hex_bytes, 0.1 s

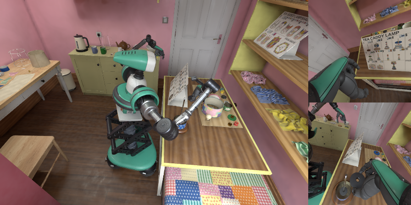R 277 593 773, -34 93 12, 33 0 94, 31, tips 15 16 125, 15 78 126, 6 45 63, -10 42 56, -22 42 51. L 75 611 1428, 6 98 -16, -92 -1 -39, 44, tips 15 -6 124, 15 -87 125, 6 -44 74, -10 -40 66, -22 -39 59. Base. Camera 1705, 2 64 77, 100 -3 0

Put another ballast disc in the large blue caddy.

84C80D81C800800800D718008008008008008008008008008008008008008008008008008008008008008A3800800800800800800800800800800800800800800800800800800
